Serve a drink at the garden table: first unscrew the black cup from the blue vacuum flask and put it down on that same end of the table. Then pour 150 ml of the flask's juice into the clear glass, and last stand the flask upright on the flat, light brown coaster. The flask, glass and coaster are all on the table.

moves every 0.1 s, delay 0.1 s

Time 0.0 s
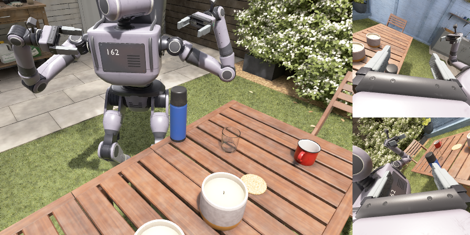C534 R407570486599513510504544410094e333624512 L512562506438514423422483560094e567624542

hold
L498506497499504499500
L494515493498511497500
L489526487496520494500
L485536483493528491500
L484542481492532487500
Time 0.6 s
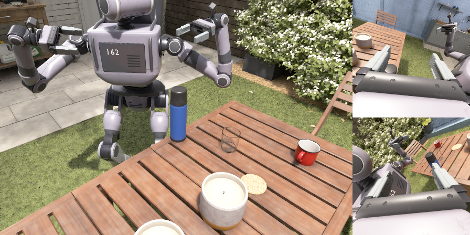C534 R407570486599513510504544410094e333624512 L508573501420516442441494580094e559636539

L484543480492533483500
L485542480493532479500
L487540480493529475500
L491533482493524472500e521462490
L494526485493519472500e526449495
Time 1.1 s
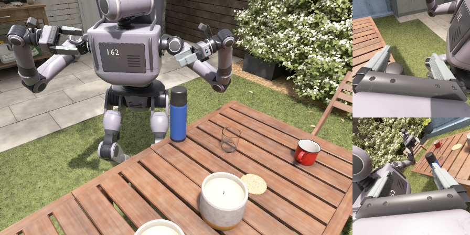C534 R407570486599513510503544410094e333624512 L500595491412547488496517598094e561630533

L496521487494515472500e521446492
L498516488494511473500e509456483
L501511489493507474500e498470475
L501508490494506475500e489481467
L501506490496507475500
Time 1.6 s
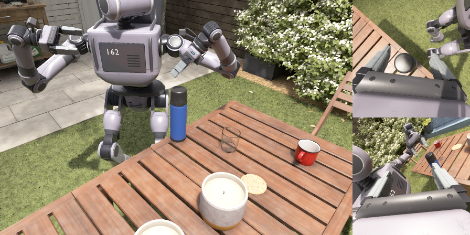C534 R407570487599513510504544410094e333624512 L499603485443582497527522594094e564611522

L501505491497507476500e486477470
L501505492497508476500e494466482
L501504493498508477500e498457490
Re500499500 L502503493500507478500e496456493
L501502494500506481500e493458494
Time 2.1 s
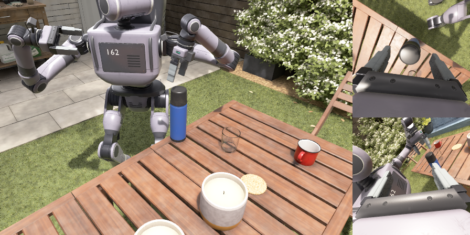C534 R407570486599513510504544410094e333624512 L500605480483599499547508588094e559592512

L501502495500506484500e492467495
L502501496500504489500e494478497
hold
hold
L500502500
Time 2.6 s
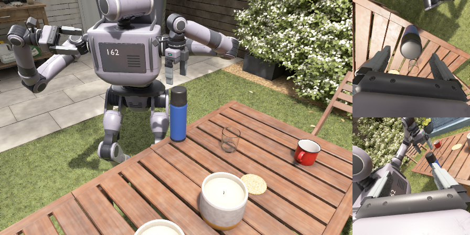C534 R407570486599513510504544410094e333624512 L500606479500600500553500585094e557583511

L502508499e504500505
L505516498e506498509
L506525497e509501512
L505532498e509506511
L503534499e507509508
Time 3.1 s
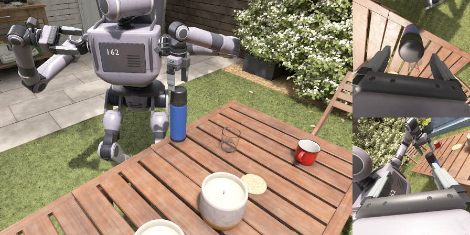C534 R407570486599513510504544410094e333624512 L503616478500600500553500585094e560584515

L501533500
L500526500
L500519500
L500510500
hold
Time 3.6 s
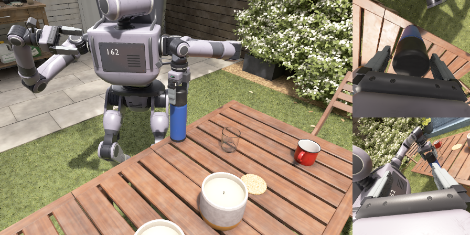C534 R407570486599513510504544410094e333624512 L503629478500600500553500585094e562588517

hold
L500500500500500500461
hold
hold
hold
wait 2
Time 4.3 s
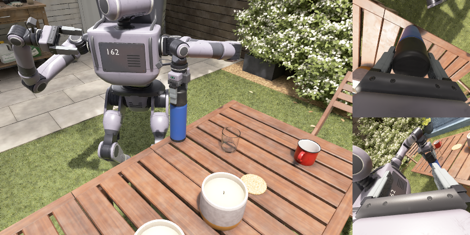C534 R407570486599513510504544410094e333624512 L503629478500600500553500585073e562588517

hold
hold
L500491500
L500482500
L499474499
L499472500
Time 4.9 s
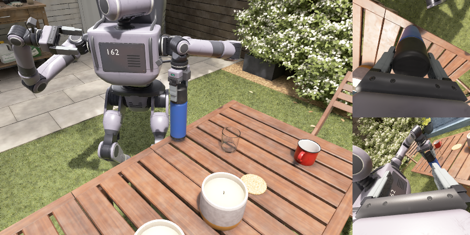C534 R407570486599513510504544410094e333624512 L503623478500600500553500585074e561586516

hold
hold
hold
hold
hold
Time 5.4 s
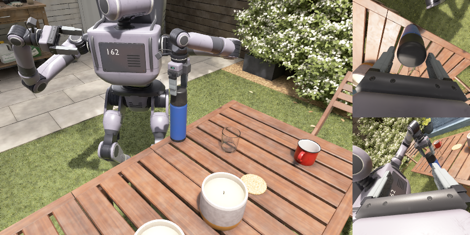C534 R407570486599513510504544410094e333624512 L503619478500600500553500585076e561585515

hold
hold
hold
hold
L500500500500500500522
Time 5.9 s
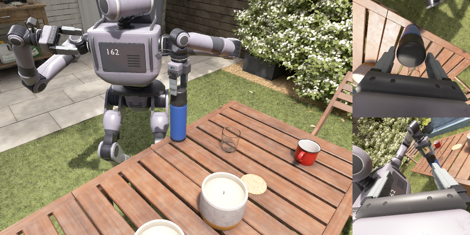C534 R407570486599513510504544410094e333624512 L503619478500600500553500585072e561585515

hold
hold
hold
hold
hold
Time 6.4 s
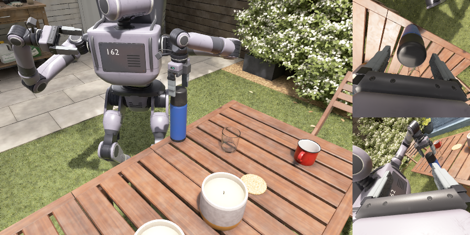C534 R407570486599513510504544410094e333624512 L503619478500600500553500585094e561585515

L500510501
L500520501
L500524501
L499521501
L499513500
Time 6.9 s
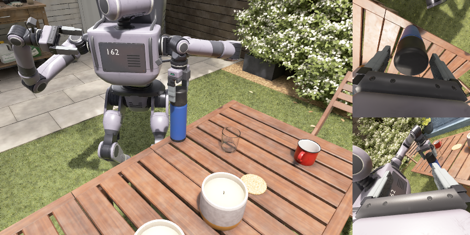C534 R407570486599513510504544410094e333624512 L503628478500600500553500585094e562588516

hold
L500500500
L500500500500500500461
hold
hold
hold
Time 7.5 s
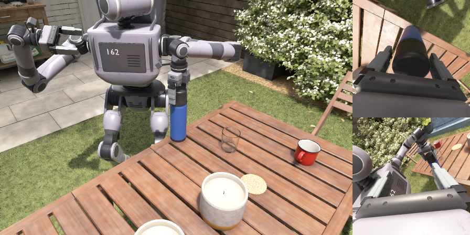C534 R407570486599513510504544410094e333624512 L503629478500600500553500585073e562589517

hold
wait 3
L500491500
L500482500
L500474500e497489498
L499472501e497488498
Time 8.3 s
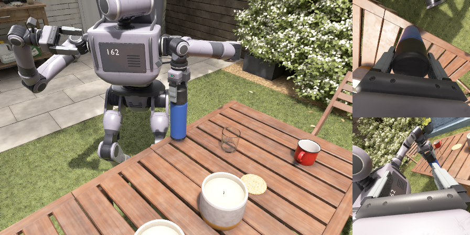C534 R407570486599513510504544410094e333624512 L503624478500600500553500585073e561586516

L500481500e498491499
L500492500
hold
hold
R504511498498499500500 L494498500500508500500
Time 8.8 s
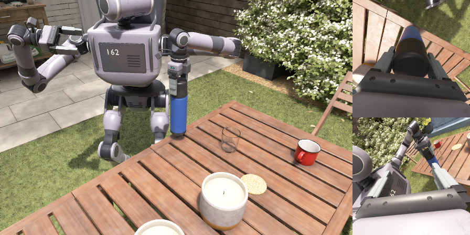C534 R407570486599513510504544410094e333624512 L503619478500600500553500585073e561584516

R510524495496497499500 L488498499500517500500
R516538491494495499500 L480499499500527500500
R520548489493493499500 L476499499500535500500
R523554488492492498500 L472499500500540500500
R523556488491492498500 L471499499500542500500
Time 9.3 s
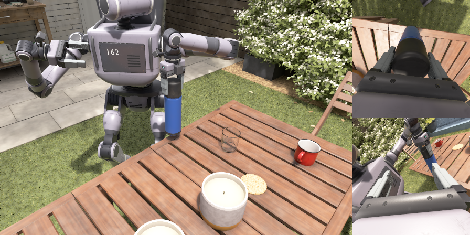C534 R414588482598512518512535407094e340637515 L494619478500600500585500553073e554584508

R524558487491492498500 L469499500500544500500e479497479
R524557487491493498500 L470498499500544500500e479495481
R525558487491493497500 L469499500500544500500e479489484
R524557487491492497500 L470499500500544500500e478489485
R524558487491492497500 L470498499500544500500e477495484
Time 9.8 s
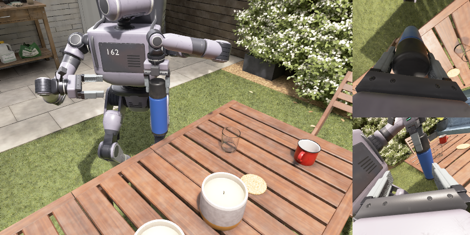C534 R428619476595511530528519406094e353647518 L477620478500600500597500474073e543581498

R523556488491493497500 L471498499500543501500e476500484
R523554489492493497500 L472499500500540501500e475501485
R521548489492494497500 L475499500500536500500e479500488
R516538491494495498500 L481499499499528500500
R510526494496497499500 L488498500499519500500
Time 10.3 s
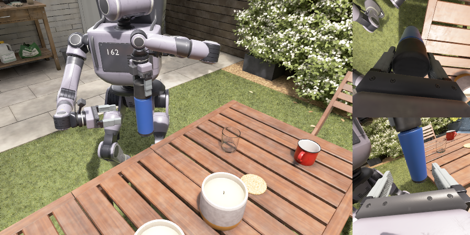C534 R439647470591510541541503409094e367647514 L462620477500600500554500416073e531581491

R505513497497499500500 L494498500500510500500
R502504499
hold
hold
R509502505
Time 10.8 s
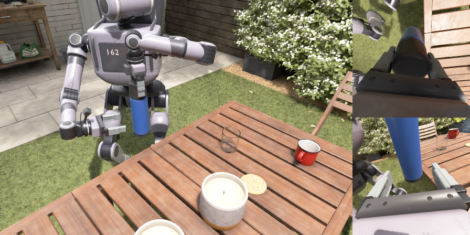C534 R442652468590511543543500410094e369646513 L460620477500600500543500410073e529581490

R520504510
R530506516
R534507518
R536507519
R535507518
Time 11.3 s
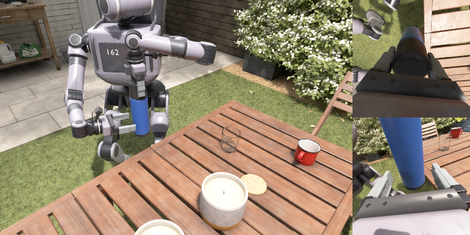C534 R455655475590511543543500410094e375650517 L460620477500600500543500410073e529581490

R529506515
R521504511
R511502506
hold
R500500500
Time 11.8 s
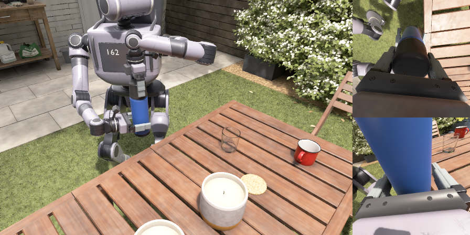C534 R467657481590511543543500410094e380652519 L460620477500600500543500410073e529581490

R500500500500500500461
hold
hold
hold
hold
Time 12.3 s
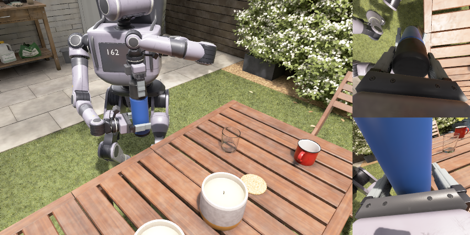C534 R467657481590511543543500410079e380652519 L460620477500600500543500410073e529581490

hold
hold
hold
hold
Re497499498
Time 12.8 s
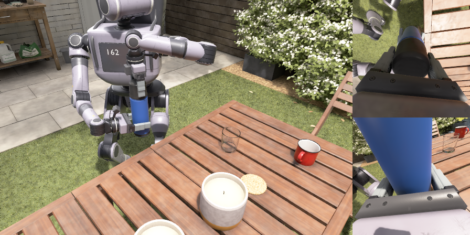C534 R467657481590511543543500410079e380652519 L460620477500600500543500410073e529581490

Re492497496
R500499500500501500500 L500498501500497500500
R500499500500503500500e493501501 L500497501500488500500
R501500498500505500500e492504505 L500498500500474500500
R501501496500509500500e490508509 L500498499500456500500
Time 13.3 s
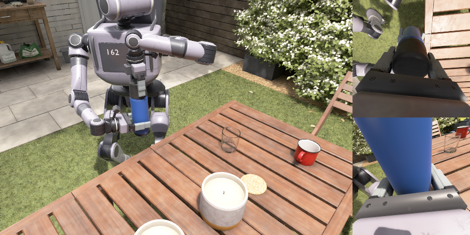C534 R466657482589510543544500410079e377651517 L460620477500600500555500416073e529581490

R501501496500511500500 L500498499500444500500
R501500497500512500500 L500498500500440500500
R500501499500509500500 L500498501500443499500
R501500499500508499500 L500498501500444499500
R500500498500508499500 L500498500500444499500e501489503
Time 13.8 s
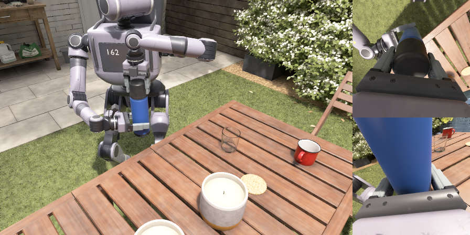C534 R467657480596511527527501404079e373656523 L460620477500600500600500504073e530578491

R500501497499509500500 L500498500500444500500
R500500497499509500500 L501498500500444500500
R500500498500509499500 L501498501500444499500
R499500498500510499500 L500497501501444499500e500489504
R499500498500510499500 L500498501501445499500
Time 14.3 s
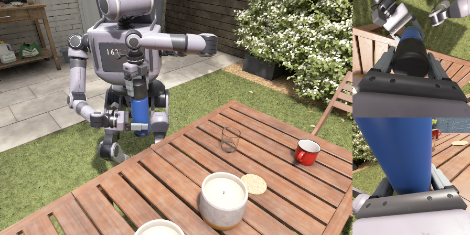C534 R468658479599512511511500401079e369659529 L460620477500600500548500588073e530573493

R499500497500510499500 L500498501500445499500
R499500497500510499500 L500498501500445499500e500489504
R499500497500510499500 L501498501501445500500
R499500497500510499500 L501498501501445500500
R499500497500510498500 L500498501501445499500e498488504
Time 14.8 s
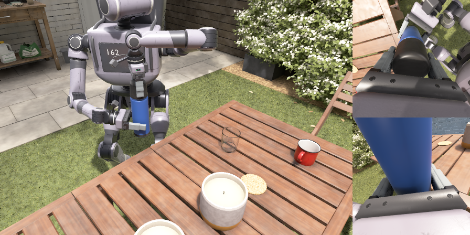C534 R468658478599512492492500400079e367663536 L460620477499600500450500587073e530568495

R498499497500510498500 L500497502501445499500
R498500497500510499500 L500497502501445500500
R499501497500510499500 L501498502501444500500e499488506
R499501497501509499500 L500498502501444500500
R499500497501509499500 L500497502501444500500
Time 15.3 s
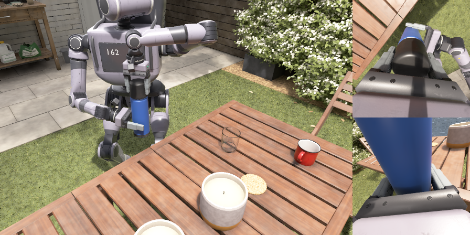C534 R467658477596511475475499403079e366665542 L460620477500600499400500503073e530562497

R499500497501509499500 L500497502501444500500
R499501498501508499500 L500498502501445500500e496486506
R499500498501507499500 L499498501501445500500
R500500498501507499500 L499498501501445500500
R500501498501507499500 L500498501501447500500
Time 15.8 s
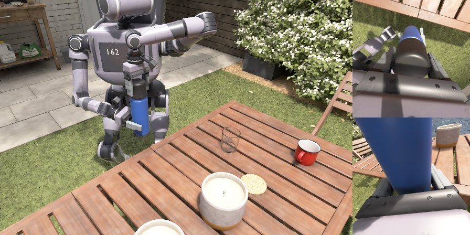C534 R467658475592511461461499408079e369667549 L460620477500600499446499416073e528555500

R500502499501506500500 L500498502501453500500e495487508
R499503499500504500500 L500498501501465500500
R499501499 L500499501500482500500
R500502500 L500500500
R501501500
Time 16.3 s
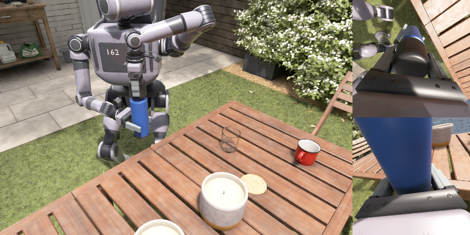C534 R466660475589511456456500410079e371668552 L460619477500600500495500400073e526551503

hold
hold
hold
hold
hold
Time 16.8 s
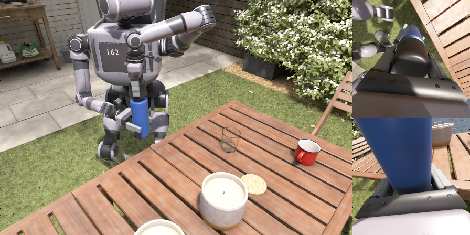C534 R467660475589511456456500410079e371668552 L460619477500600500494500400073e526551503

R500498501
R500497501
hold
hold
hold
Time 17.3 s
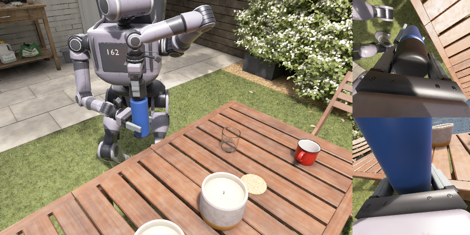C534 R467660475589511456456500410079e371668552 L460619477500600500494500400073e526551503

L500488501500505500500
L500475500500511500500
L503461499500518500500
L509456497500523500500
L528469491500525500500
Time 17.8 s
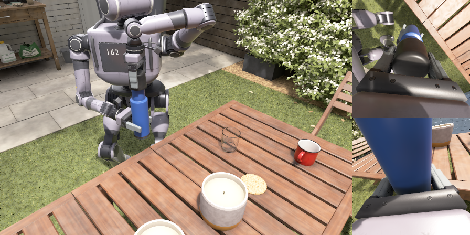C534 R467660475589511456456500410079e371668552 L462605476500600500470500405073e528549505

L546487485500525500500
L555504482500525500500
L553517483500526500500e536524510
L545532486500526499500e531526508
L537544488500525499500e526529505
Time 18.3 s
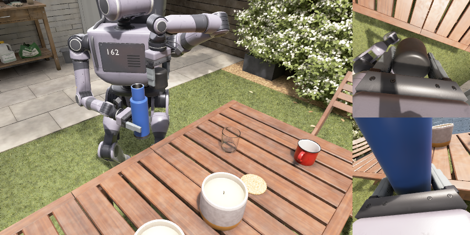C534 R467660475589511456456500410079e371668552 L488609468500600501430500429073e546561510

L529551490499524500500e521529504
L525553491499523500500e518527504
L524554492500523500500e515527503
L524555492500523500500e513526503
L523555492499523500500e510523503
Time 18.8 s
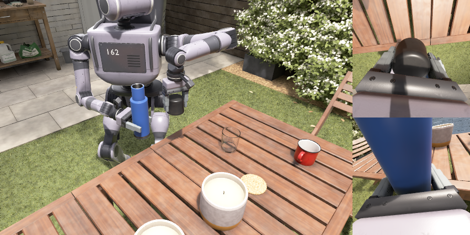C534 R467660475589511456456500410079e371668552 L502638463500600501406500465073e555576511

L523553492499523500500e508522502
L523553492500522500500e506521501
L520550493499519500500e503519499
L515545495499514500500e501515498
L510537496499509500500
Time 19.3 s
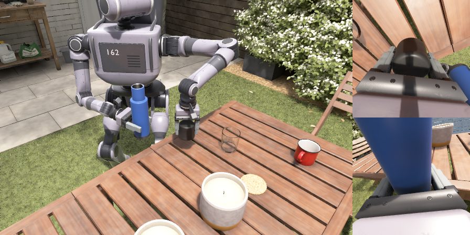C534 R467660475589511456456500410079e371668552 L513666460500600500400500501073e558586511

L505530498500506500500
L502523499
L501518500
L500514500
L499508500
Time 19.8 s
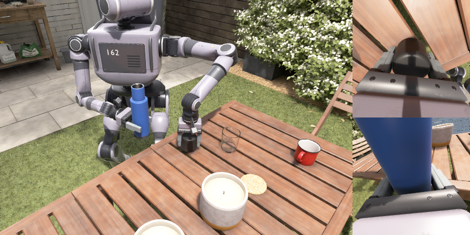C534 R467660475589511456456500410079e371668552 L515678459500600500400500507073e556591509

hold
hold
L500503500500501501521
hold
hold
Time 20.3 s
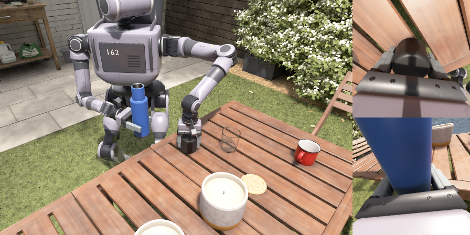C534 R467660475589511456456500410079e371668552 L515679459500600500400500507073e556591509

hold
hold
hold
L500496500
L500486500
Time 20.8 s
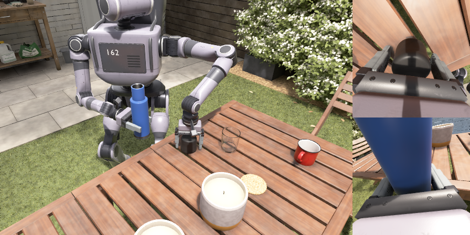C534 R467660475589511456456500410079e371668552 L515679459500600500400500507094e556591509

L499473501
L498458502499503502500
L495450504499506506500
L486459508497515515500
L477473513493524524500e519503530
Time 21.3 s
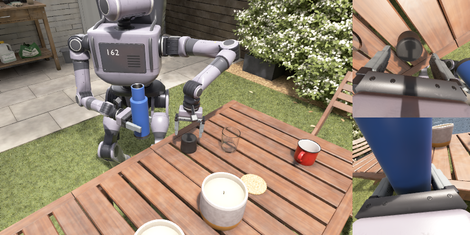C534 R467660475589511456456500410079e371668552 L512659461489599498402489518094e562587517

L473482515489528529500
L472484515486527530500
L474485515484526529500
L474484516481525529500
L474483516477522528500
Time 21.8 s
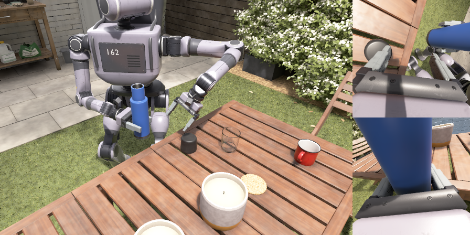C534 R467660475589511456456500410079e371668552 L498650469438578493439457567094e570593533

L475482515475520528500
L477482514474517527500
L479482514474514526500
L480482514473511524500
L481482513473509523500
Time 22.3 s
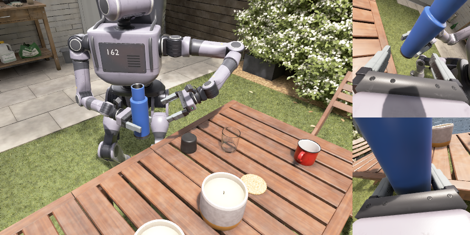C534 R467660475589511456456500410079e371668552 L485641477407535489481478596094e572597541

L486486511477505519500
L490490508483502514500
L494494504490501509500
L498497501
hold
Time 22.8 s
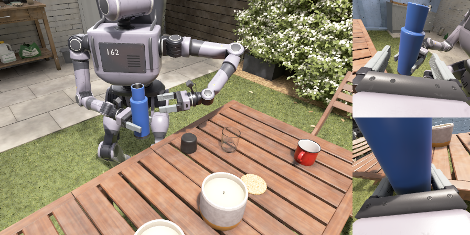C534 R467660475589511456456500410079e371668552 L481636480401510488488500599094e572599540

hold
hold
hold
L489501500
L477503498
